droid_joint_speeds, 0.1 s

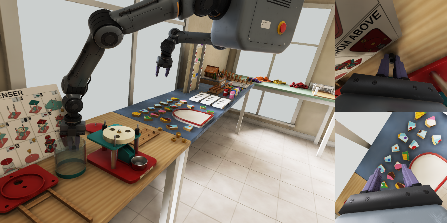R joints 65 -5 -65 46 -72 -54 -43, 626 27 280, 36 -10 -93, -25 -97 0, 57. L joints 29 65 -84 55 -35 7 -113, 275 631 21, 0 0 -100, -27 -96 0, 17. Torso joints 768. Base. Camera -614 739 550, 79 -51 -35, -50 -86 12

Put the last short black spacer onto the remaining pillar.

[0.00, 0.00, 0.00, 0.00, 0.00, 0.00, 0.00, 0.39, 0.03, 0.18, 0.03, 0.27, -0.06, -0.08, 0.04, 0.92, 0.000, 0.000, 0.000, 0.00]
